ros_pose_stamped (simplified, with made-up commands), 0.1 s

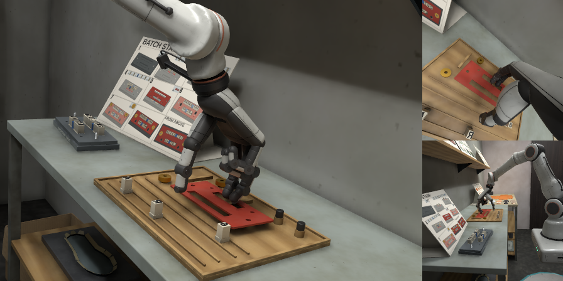R 539 -362 55, -26 -5 -97, 97 -4 -25, 100, tips 21 6 177, 34 127 178, 9 127 178, -14 57 94, -30 55 85. Base. Camera 16 -1037 388, 58 76 -27, 81 -57 12
pose: {position: {x: 0.5392, y: -0.3619, z: 0.0551}, orientation: {x: -0.712, y: -0.690, z: 0.112, w: 0.070}}
gripper: {position: 0.0997}
thumb: {thumb_x: 0.0211, thumb_y: 0.0057, thumb_z: 0.1767}
index: {index_x: 0.0335, index_y: 0.1268, index_z: 0.1780}
middle: {middle_x: 0.0091, middle_y: 0.1267, middle_z: 0.1778}
ring: {ring_x: -0.0138, ring_y: 0.0571, ring_z: 0.0937}
little: {little_x: -0.0300, little_y: 0.0549, little_z: 0.0847}
base: {forward: 0.0000, left: 0.0000, turn_left: 0.000}

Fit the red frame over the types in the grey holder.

pose: {position: {x: 0.5407, y: -0.3619, z: 0.0509}, orientation: {x: -0.711, y: -0.690, z: 0.112, w: 0.070}}
gripper: {position: 0.1001}
thumb: {thumb_x: 0.0212, thumb_y: 0.0055, thumb_z: 0.1767}
index: {index_x: 0.0335, index_y: 0.1270, index_z: 0.1780}
middle: {middle_x: 0.0091, middle_y: 0.1273, middle_z: 0.1779}
ring: {ring_x: -0.0139, ring_y: 0.0572, ring_z: 0.0938}
little: {little_x: -0.0296, little_y: 0.0549, little_z: 0.0847}
base: {forward: 0.0001, left: 0.0000, turn_left: 0.000}
